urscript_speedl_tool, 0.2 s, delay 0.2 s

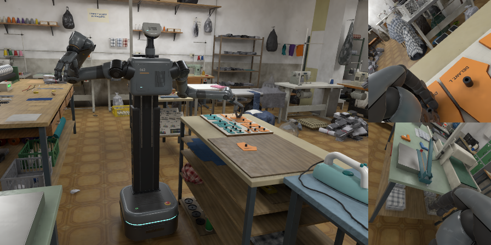R -592 184 1422, 0 100 0, -26 0 -96, 96, tips 17 -13 122, 29 106 123, 6 107 125, -18 107 121. L 467 542 2135, 2 100 -3, -98 1 -19, 3, tips 17 -37 124, 24 -57 125, 6 -56 124, -14 -42 57. Base. Camera 583, 1 28 96, 100 -4 0

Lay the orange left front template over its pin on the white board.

speedl(in_tool([0.000, 0.000, 0.000, 0.00, 0.00, 0.00]), a=5) # right
rq_move(0) # right
set_thumb([0.000, 0.000, 0.000]) # right
set_index([0.000, 0.000, 0.000]) # right
set_middle([0.000, 0.000, 0.000]) # right
set_ring([0.000, 0.000, 0.000]) # right
speedl(in_tool([-0.001, 0.002, 0.005, 0.00, 0.00, 0.00]), a=5) # left
rq_move(255) # left
set_thumb([-0.002, 0.006, 0.000]) # left
set_index([0.000, 0.000, 0.000]) # left
set_middle([0.000, 0.000, 0.000]) # left
set_ring([0.000, 0.000, 0.000]) # left
set_base([0.000, 0.000, 0.00])
